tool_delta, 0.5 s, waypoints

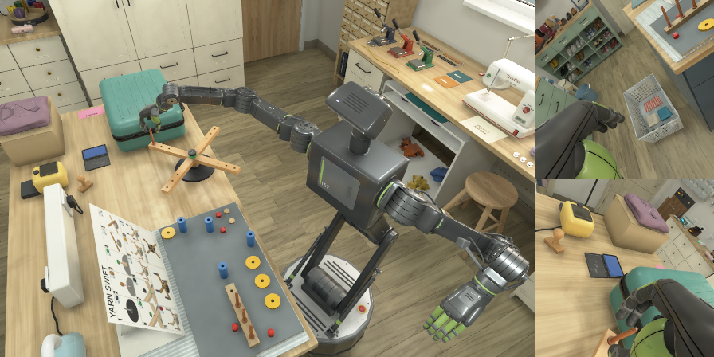R -488 953 1197, -8 100 0, -96 -8 28, 29, tips 15 26 124, 24 70 125, 6 70 125, -10 40 63, -22 40 56. L 471 943 395, 1 100 0, 86 0 52, 96, tips 15 12 123, 21 -106 124, 4 -106 125, -13 -107 122, -28 -104 102. Base. Camera 1150, 0 72 69, 100 0 0

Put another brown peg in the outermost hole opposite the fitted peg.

R642356498504503448499t500500500i500498501m500498501r500500502l501500503 L500500500500500500500 B500500500
